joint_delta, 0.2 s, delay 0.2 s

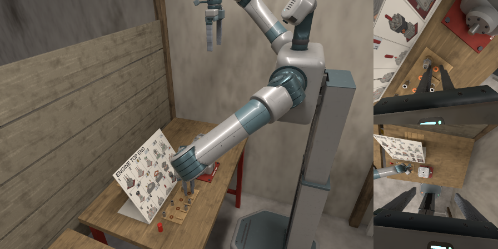R joints 133 24 -90 103 -47 97 -98, 438 -61 705, 0 0 -100, 0 -100 0, 128. L joints 59 49 -103 105 -123 62 22, 469 285 21, 0 0 -100, -71 -71 0, 26. Torso joints 925. Base. Camera 46 1112 977, 38 -78 -50, -91 -41 -6

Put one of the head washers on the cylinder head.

L499499500498500499499474 B500500500
